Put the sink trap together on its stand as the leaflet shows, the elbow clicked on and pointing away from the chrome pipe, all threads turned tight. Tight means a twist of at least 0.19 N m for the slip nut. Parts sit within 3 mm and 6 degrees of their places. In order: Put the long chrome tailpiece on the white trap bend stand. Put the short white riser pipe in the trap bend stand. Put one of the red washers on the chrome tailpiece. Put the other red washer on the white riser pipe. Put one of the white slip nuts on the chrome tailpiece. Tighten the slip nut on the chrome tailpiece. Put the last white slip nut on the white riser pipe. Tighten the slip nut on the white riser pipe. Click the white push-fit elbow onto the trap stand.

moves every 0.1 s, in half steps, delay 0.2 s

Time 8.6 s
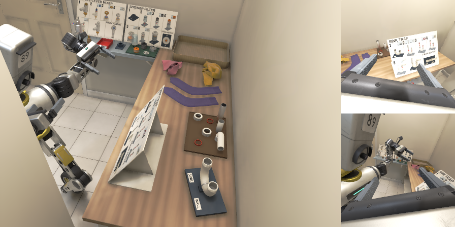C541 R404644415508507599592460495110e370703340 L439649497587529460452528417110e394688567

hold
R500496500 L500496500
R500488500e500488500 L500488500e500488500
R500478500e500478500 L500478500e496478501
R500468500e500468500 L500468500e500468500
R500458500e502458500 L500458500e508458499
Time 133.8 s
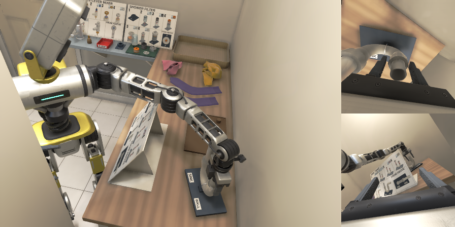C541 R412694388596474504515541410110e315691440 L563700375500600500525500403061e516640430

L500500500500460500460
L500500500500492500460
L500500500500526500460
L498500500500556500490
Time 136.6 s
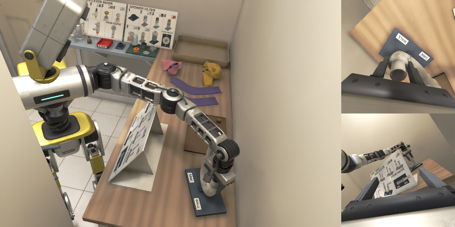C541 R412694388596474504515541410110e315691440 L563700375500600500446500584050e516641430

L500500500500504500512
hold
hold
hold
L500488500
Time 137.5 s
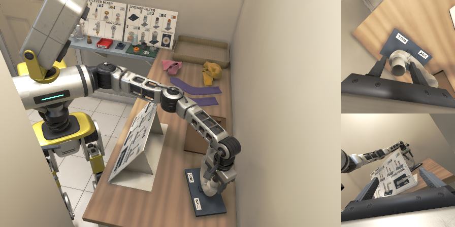C541 R412694388596474504515541410110e315691440 L563695375500600500447500585062e516639430

L500430500
L495432505500496500500
L491436517500490502500
L484440538497482506500
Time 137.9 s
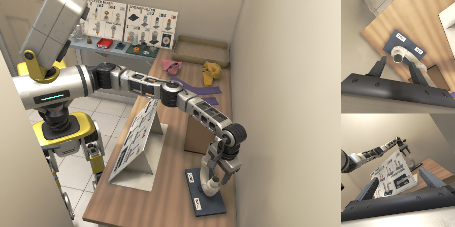C541 R412694387596474504515541410110e315691440 L562678375500600500446500584062e516631430

L475442565492474509500e527478598
L473454591491464509500e526488626
L473474605490456511500
L479494604486448512500
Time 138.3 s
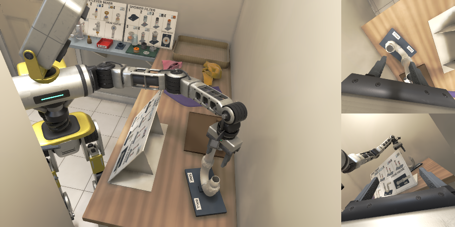C541 R412694387596474504515541410110e315690440 L559666386496600496434501575062e519627442

L488510601484444514500
L495520594482440511497
L500528585480440509500
L504530578479440507500
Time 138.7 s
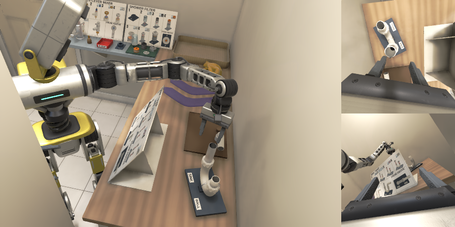C541 R412694388596474504515541410110e315690440 L555666409492598482409501542062e521631472

L509534572479440503500
L513536569480440501500
L515540567480440499500
L519542568481440495500e438526571
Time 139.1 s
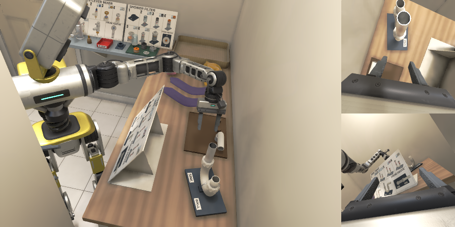C541 R412694388596474504515541410110e315690440 L557673426502594465400501497059e512637496

L523546571481440493500
L527554573481442491500
L530562580484442489500
L535566583485444490500
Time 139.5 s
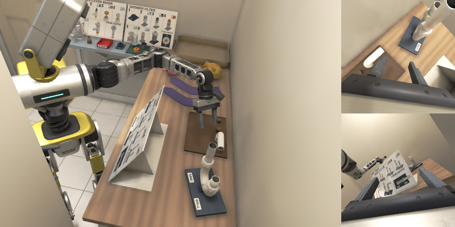C541 R412694388596474504515541410110e315690440 L563684443527586457415500447059e496643516

L539572583488450488500e457518525
L542574576492460489500
L542572564493468491500
L537562547497476493500
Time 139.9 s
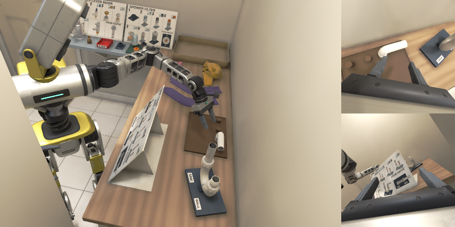C541 R412694388596474504515541410110e315690440 L570698459548579462438500421059e487646522

L530544525499484494500
L521526509499490496500
hold
hold
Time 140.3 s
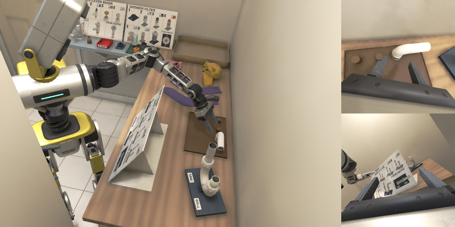C541 R412694388596474504515541410110e315690440 L578711467557576469453500412059e488647521

hold
L511516496e511508492
L520530491
L527538486
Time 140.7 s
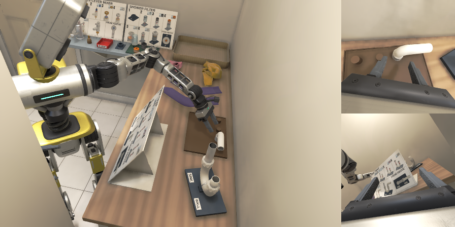C541 R412694388596474504515541410110e315690440 L579711467558575469453500412059e488648521

L529540486502500500500
L527536486
L522532489
L517526493e535486471
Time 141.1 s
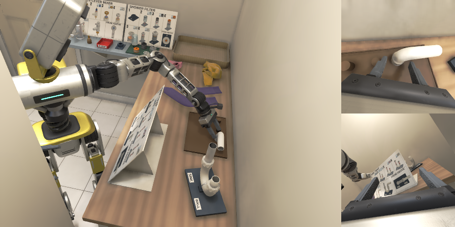C541 R412694388596474504515541410110e315690440 L585720464557576469453500412059e496648515

L515520492e533478471
L509514495e522484479
L504506499e510488489
Le505498497
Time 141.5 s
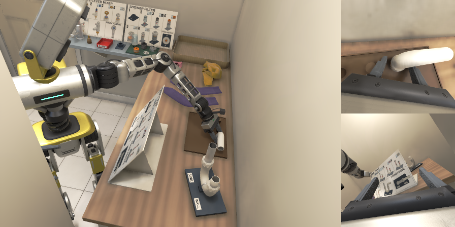C541 R412694388597474504515541410110e315690440 L588725462557576469453500412059e503645509

hold
hold
L500500500500500500460
L500500500500500500460
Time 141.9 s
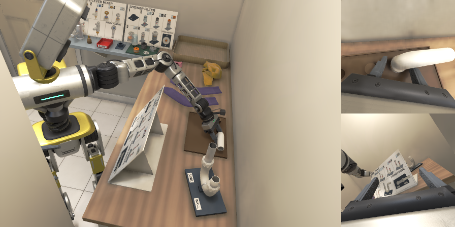C541 R412694388596474504515541410110e315691440 L589726462557576469453500412059e504644507

L500500500500500500460
L500500500500500500490
L500496500500500500490
L500480500500500500490
L500462500e488490514
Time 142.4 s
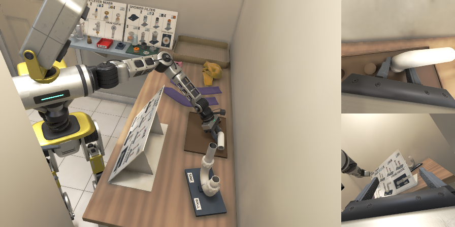C541 R412694388596474504515541410110e315690440 L589725462557576470453500412039e504644508

L500452500
L498456500
L500474500
hold
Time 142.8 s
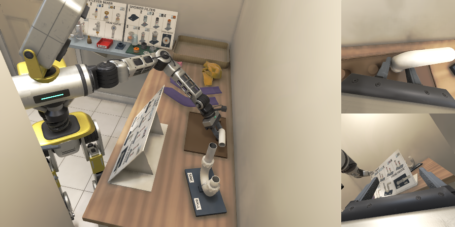C541 R412694388596474504515541410110e315690440 L589718462557576470453500412039e502643510

hold
hold
L488478498
L475454494500498500500
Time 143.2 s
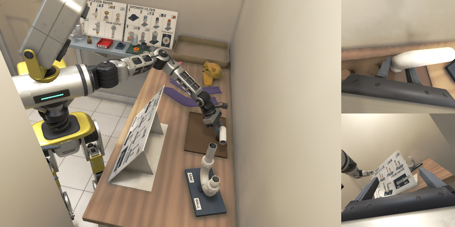C541 R412694388596474504515541410110e315690440 L589715462557576470453501412039e501642511

L456438485500496500500
L441430476500496500500
L432430467498494500500e459504530
L428436458498492500500e468506521
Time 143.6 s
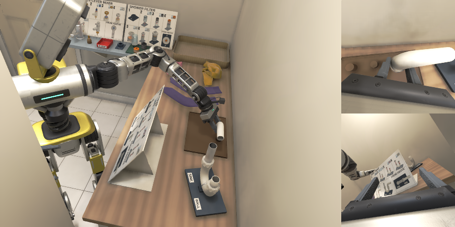C541 R412694388596474504515541410110e315690440 L581704460558576471455501411039e495642516

L430442446500492500500e487504508
L431450438500490502500e502504498
L434458431498488502500
L438464423500488500500
